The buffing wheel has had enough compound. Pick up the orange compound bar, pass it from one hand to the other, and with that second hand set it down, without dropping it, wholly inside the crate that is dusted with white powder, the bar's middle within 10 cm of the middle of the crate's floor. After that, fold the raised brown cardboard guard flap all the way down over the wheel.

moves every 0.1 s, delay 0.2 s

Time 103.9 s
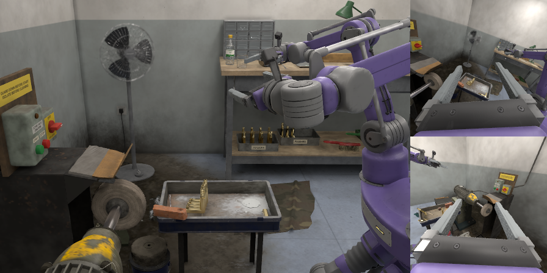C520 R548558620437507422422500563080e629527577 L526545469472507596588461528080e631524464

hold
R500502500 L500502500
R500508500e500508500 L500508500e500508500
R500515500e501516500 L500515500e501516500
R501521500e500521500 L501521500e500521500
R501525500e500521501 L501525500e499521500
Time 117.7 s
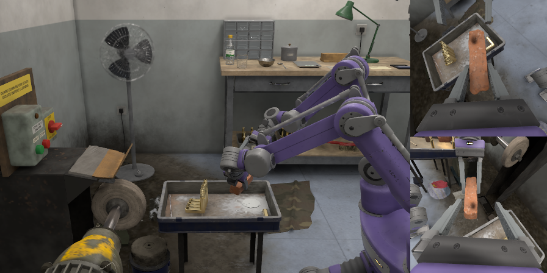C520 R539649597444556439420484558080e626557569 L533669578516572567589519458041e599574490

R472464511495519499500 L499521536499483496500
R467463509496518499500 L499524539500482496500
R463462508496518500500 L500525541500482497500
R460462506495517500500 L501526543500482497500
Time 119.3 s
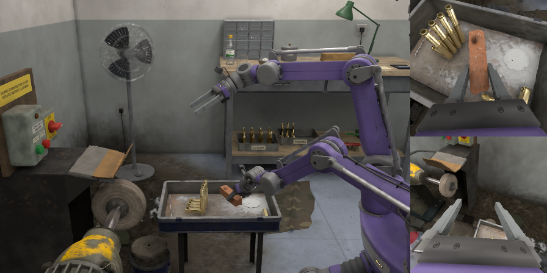C520 R488600604417550477473500596080e627555563 L531720641467574559587500549041e599621533

hold
hold
hold
L500499500
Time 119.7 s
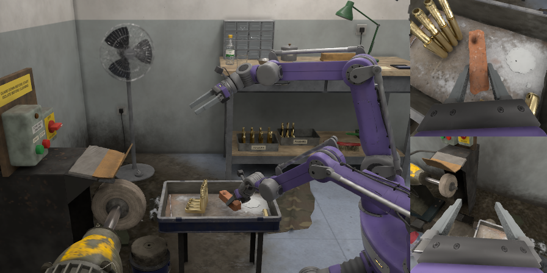C520 R488600604417550477473500596080e627555563 L531725643467574559587500549041e599625534

hold
L500498500
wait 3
L500508500
L500516500
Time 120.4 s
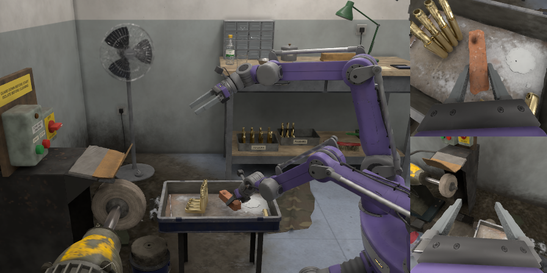C520 R488600604417550477473500596080e627555563 L531724643467574559587500549041e599625534

L500518500
L500516500
L500513499
L500509499
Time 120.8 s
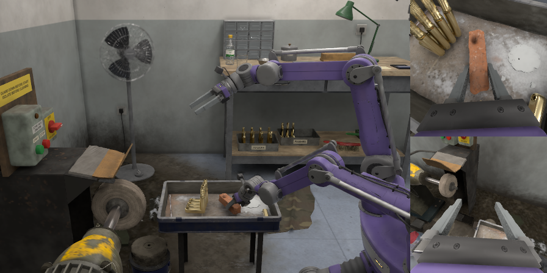C520 R488601604417550477473500596080e627555563 L531731643467574559587500549041e599632534

L500507500
L500506500
hold
hold
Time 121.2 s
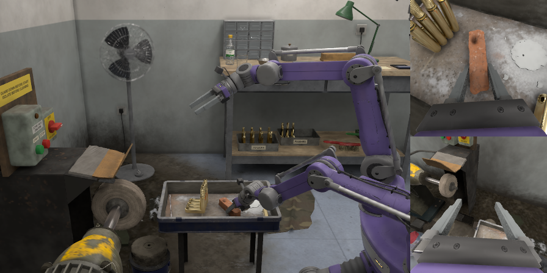C520 R489600604417550477473500596080e627555563 L531735643467573559587500549041e599635535

hold
L500503499500499500514
hold
hold
hold
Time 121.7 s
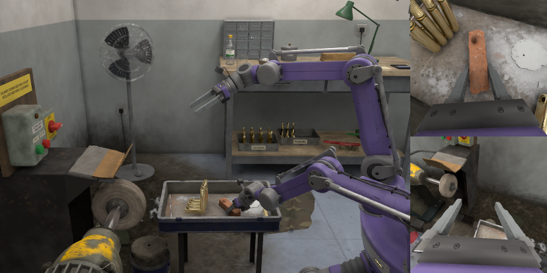C520 R489600604417550477473500596080e627555563 L531735643466573559587501549043e599635535

R497499495 L501495498500500500526
R492498487 L502485495
R487497477500500500460 L502476490
R483497469499500500460 L501469483
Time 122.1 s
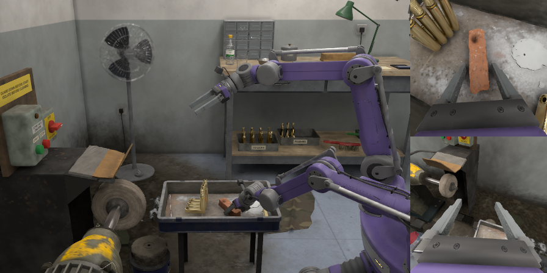C520 R488600603417550477473500596080e627555562 L531734642466573559587500549076e599632534

R480497463499500500460 L499466474500499499500
R477498457500500500460 L497465466500497499500
R476498454500500500460 L494467460500496500500
R475498454500501500460 L492471456500495500500
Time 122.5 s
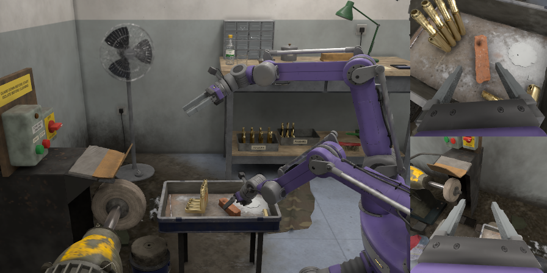C520 R480599588417550476473500596048e626556561 L531721633466573559586500551080e597612528

R475499454 L490476453500495500500
R474500453 L489479452500495500500
R474500454 L488483454500496500500
R473500455 L489487458499497500500
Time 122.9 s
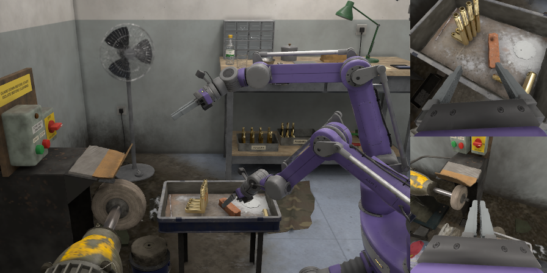C520 R469599568417550477474500597000e621557560 L528708613461573556582500557080e596596517

R472500456 L491490464499497500500
R472501456 L493493471500498500500
R471501457 L494496481
R469502459 L497498492
